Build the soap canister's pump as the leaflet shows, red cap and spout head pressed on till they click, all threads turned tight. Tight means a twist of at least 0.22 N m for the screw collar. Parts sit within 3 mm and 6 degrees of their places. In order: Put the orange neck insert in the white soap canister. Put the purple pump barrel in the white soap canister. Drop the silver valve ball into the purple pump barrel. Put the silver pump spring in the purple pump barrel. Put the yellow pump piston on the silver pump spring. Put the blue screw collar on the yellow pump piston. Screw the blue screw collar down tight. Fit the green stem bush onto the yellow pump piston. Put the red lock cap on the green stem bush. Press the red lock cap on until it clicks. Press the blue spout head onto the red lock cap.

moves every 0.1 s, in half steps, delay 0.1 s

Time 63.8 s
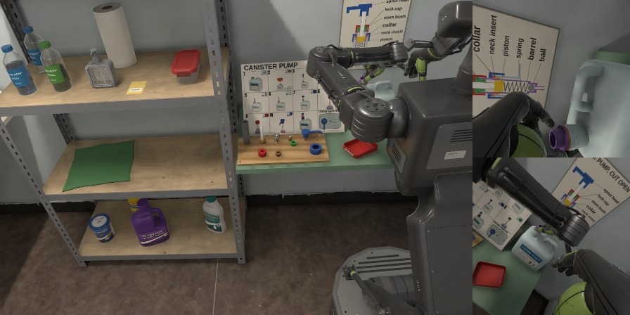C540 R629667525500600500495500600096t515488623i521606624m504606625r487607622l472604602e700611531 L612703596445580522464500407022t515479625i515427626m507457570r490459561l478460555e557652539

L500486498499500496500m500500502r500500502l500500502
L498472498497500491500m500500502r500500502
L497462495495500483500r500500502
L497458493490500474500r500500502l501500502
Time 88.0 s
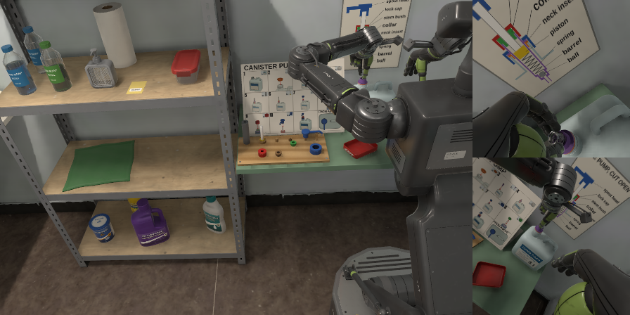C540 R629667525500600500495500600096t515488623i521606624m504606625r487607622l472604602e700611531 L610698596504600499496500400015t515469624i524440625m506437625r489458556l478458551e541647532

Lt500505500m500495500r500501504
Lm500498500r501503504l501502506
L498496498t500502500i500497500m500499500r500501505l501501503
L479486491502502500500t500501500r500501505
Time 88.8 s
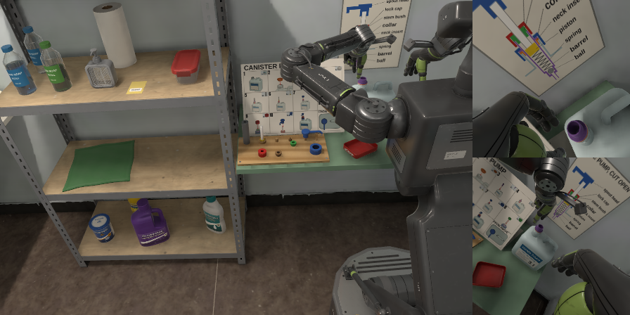C540 R629667525500600500495500600096t515488623i521606624m504606625r487607622l472604602e700611531 L601694593503600500494500400030t515475624i524431625m506431625r490460565l478460558e533647526

L396510468500508502500e426510430
L398512466500510502500e431514424
L398516466500510502500l501501501e439518424
L400518468500510500500e447516423
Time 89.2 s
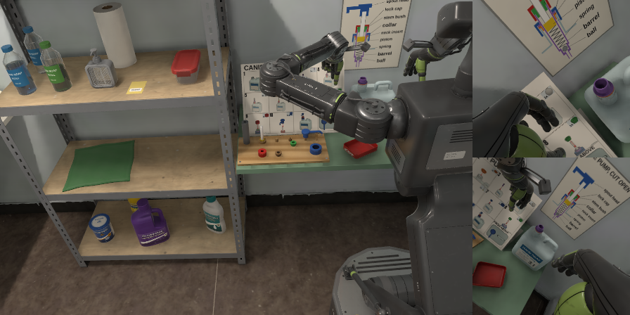C540 R629667525500600500495500600096t515488623i521606624m504606625r487607622l472604602e700611531 L578697587502600500487501401030t515476624i524431625m506431625r490460566l478460558e516649511

L400520468500510500500
L400520468500510502500
L400522466500510502500
L402524469500510502500
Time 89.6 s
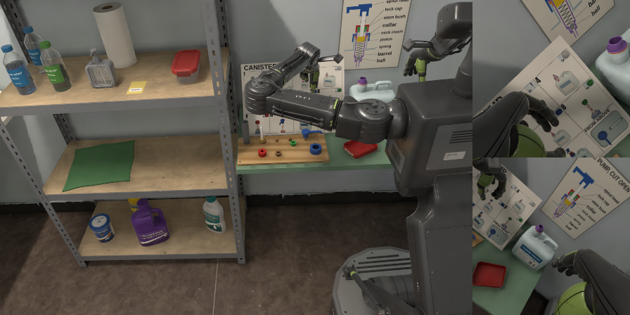C540 R629667525500600500495500600096t515488623i521606624m504606625r487607622l472604602e701611531 L556701580502600500480501402030t515476624i524431625m506431625r490460566l479461559e506653494

L402526469500510502500
L404530469500510502500
L404532469500510502500
L404534469500510502500
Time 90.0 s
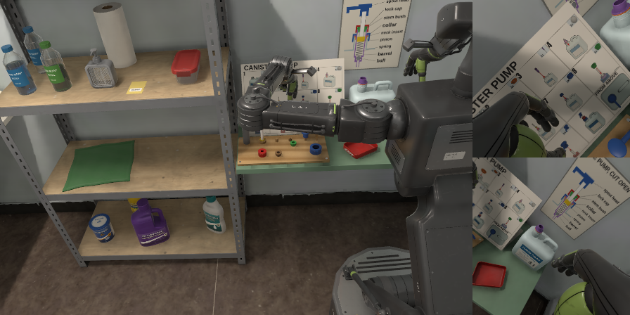C540 R629667525500600500495500600096t515488623i521606624m504606625r487607622l472604602e701611531 L534708573501600500472500404030t515476624i524431625m506431625r490460566l479461559e501657479

L408538469502510502500
L416542471502508502500
L427544474500506502500
L450540482500504500500
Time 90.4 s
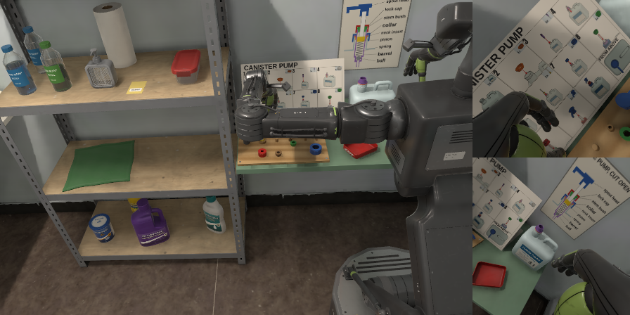C540 R629667525500600500495500600096t515488623i521606624m504606625r487607622l472604602e701611531 L514716567501600500466501406030t515476624i524431625m506431625r490460566l479461559e499658471

L473534492500504500500
L488520496
hold
hold
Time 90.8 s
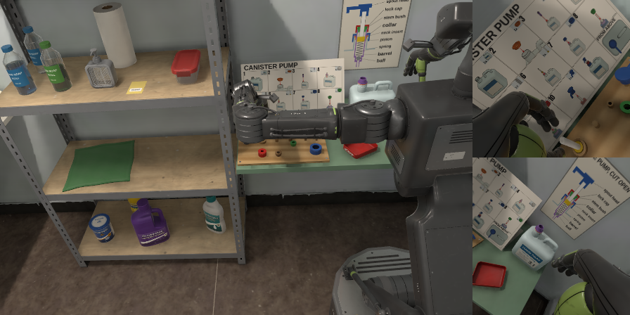C540 R629667525500600500495500600096t515488623i521606624m504606625r487607622l472604602e701611531 L506724565501600500463500407030t515476624i524431625m506431625r490460566l479461559e499659470

hold
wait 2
L504496499
hold
hold
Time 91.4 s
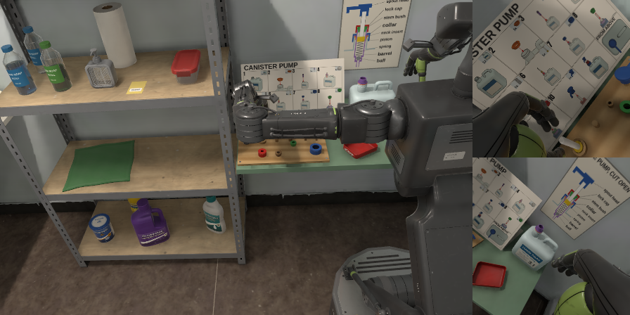C540 R629667525500600500495500600096t515488623i521606624m504606625r487607622l472604602e701611531 L507724565501600500463500407030t515476624i524431625m506431625r490460566l479461559e499659470

hold
L502522498t500495500i500505500m500505500
L502548498
L502562498t500495500i500505500m500505500e501506516
L502558498502500502500t500496500i500505500m500505500e501504518
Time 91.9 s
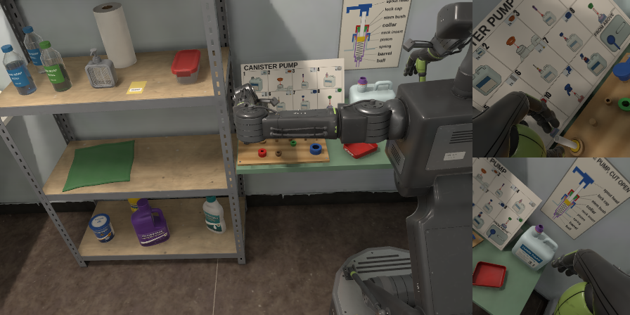C540 R629667525500600500495500600096t515488623i521606624m504606625r487607622l472604602e701611531 L507729565501600500463500407023t515472624i524434626m506434625r490460566l479461559e500660471

L502538500t500496500i500505500m500505500
L502514498t500496500i500506500m500505500
L503502496500500500500t500496500i500506500m500505500
Lt500496500i500506500m500505500
